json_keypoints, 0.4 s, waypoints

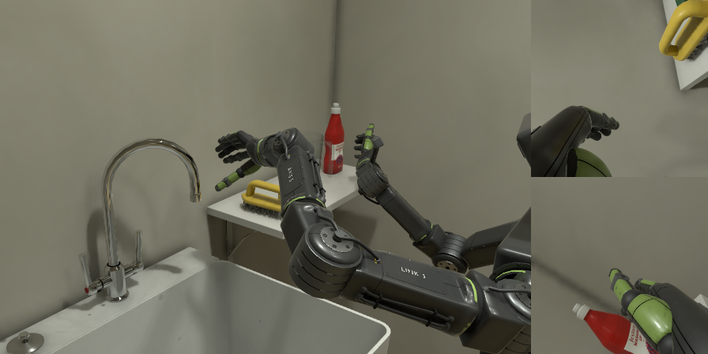R 649 -322 1096, 96 -22 18, -23 -97 4, 0, tips 64 96 80, 23 81 105, 5 84 111, -13 79 106, -32 69 91. L 672 193 1132, 76 36 -55, -56 79 -24, 96, tips 15 12 123, 21 -106 124, 4 -106 125, -13 -107 122, -28 -104 102. Camera -95 1032 1520, 58 -75 -33, -79 -61 0
{"right": {"points": [533.8, -295.4, 1073.6, 651.1, -312.1, 1095.1, 646.5, -331.6, 1095.9], "thumb": [64.0, 95.8, 79.5], "index": [23.0, 80.5, 105.3], "middle": [4.7, 83.9, 110.9], "ring": [-13.4, 78.6, 106.1], "little": [-31.9, 68.5, 90.8]}, "left": {"points": [581.2, 149.7, 1197.5, 639.6, 239.1, 1117.7, 704.1, 146.9, 1145.9], "thumb": [15.1, 12.0, 123.1], "index": [21.1, -105.7, 124.2], "middle": [4.0, -106.2, 125.3], "ring": [-12.5, -106.9, 121.6], "little": [-28.1, -104.4, 102.2]}}

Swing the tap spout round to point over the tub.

{"right": {"points": [534.0, -295.1, 1055.3, 651.2, -312.1, 1077.1, 646.5, -331.6, 1077.9], "thumb": [64.0, 96.3, 79.7], "index": [22.9, 80.7, 105.8], "middle": [4.7, 84.1, 111.4], "ring": [-13.5, 78.8, 106.1], "little": [-32.1, 68.5, 91.0]}, "left": {"points": [581.2, 149.7, 1177.5, 639.6, 239.1, 1097.7, 704.1, 146.9, 1125.9], "thumb": [15.0, 11.9, 123.1], "middle": [3.9, -106.2, 125.3]}}
